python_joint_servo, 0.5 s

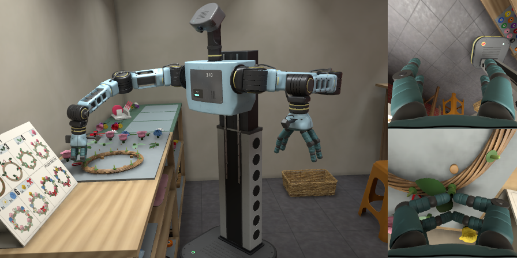R joints 90 36 -111 62 -85 68 147, 603 -298 46, 9 -6 -99, 52 86 0, 3, tips 19 -11 109, 19 9 109, -19 5 108, -19 -6 108. L joints 96 134 -91 131 -91 96 -94, 202 501 159, 0 0 -100, 0 -100 0, 112, tips 19 66 131, 19 -66 131, -19 -66 131, -19 66 131. Torso joints 681. Base. Camera 1128 1018 513, -65 -72 -25, -73 68 -5
right.servo_j([1.569, 0.635, -1.941, 1.076, -1.482, 1.186, 2.557])
right.gripper.move(0.003)
right.move_thumb(0.019, -0.011, 0.109)
right.move_index(0.019, 0.009, 0.109)
right.move_middle(-0.019, 0.005, 0.108)
right.move_ring(-0.019, -0.006, 0.108)
left.servo_j([1.680, 2.341, -1.585, 2.278, -1.586, 1.669, -1.634])
left.gripper.move(0.112)
left.move_thumb(0.019, 0.066, 0.131)
left.move_index(0.019, -0.066, 0.131)
left.move_middle(-0.019, -0.066, 0.131)
left.move_ring(-0.019, 0.066, 0.131)
torso.move(0.681)
base.move(0.000, 0.000, 0.000)

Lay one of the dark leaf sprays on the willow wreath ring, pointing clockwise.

right.servo_j([1.542, 0.623, -1.943, 1.056, -1.486, 1.164, 2.554])
right.gripper.move(0.000)
right.move_thumb(0.019, -0.007, 0.106)
right.move_index(0.019, 0.002, 0.104)
right.move_middle(-0.019, 0.000, 0.104)
right.move_ring(-0.019, 0.000, 0.104)
